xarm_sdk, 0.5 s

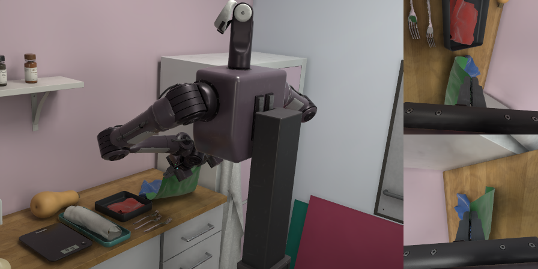R 409 -273 1051, 71 -12 -69, -70 -5 -71, 2. L 408 -69 1051, 76 -10 -64, 65 4 76, 2. Base. Camera -739 1156 1708, 60 -75 -27, -77 -64 6
right.set_servo_cartesian([408.8, -273.2, 1051.3, -134.0, -7.1, -92.9])
right.set_gripper_position(14)
left.set_servo_cartesian([407.8, -69.3, 1050.8, 130.1, 5.4, 87.1])
left.set_gripper_position(13)
base.move(0.0, 0.0, 0.0)

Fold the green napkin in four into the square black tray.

right.set_servo_cartesian([389.1, -273.5, 1035.3, -134.0, -7.2, -92.9])
right.set_gripper_position(22)
left.set_servo_cartesian([387.6, -69.2, 1035.0, 130.1, 5.3, 87.1])
left.set_gripper_position(22)
base.move(0.0, 0.1, 0.0)
